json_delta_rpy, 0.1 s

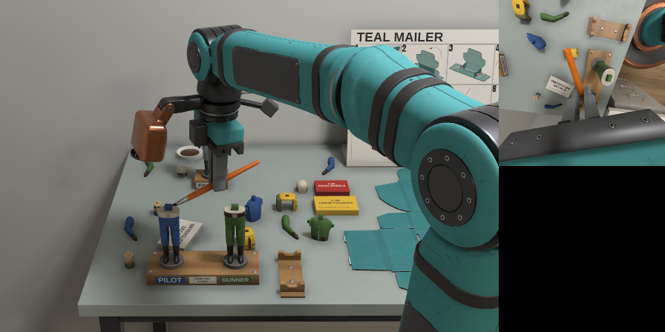R 524 -87 157, 2 4 -100, -95 30 0, 10. Base. Camera -282 534 718, 67 -58 -46, -65 -76 0

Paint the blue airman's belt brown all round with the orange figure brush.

{"arm": {"position": {"x": -12.4, "y": 7.4, "z": 0.4}, "rotation": {"roll": -0.5, "pitch": 0.2, "yaw": -9.5}, "grip": 0.00}}
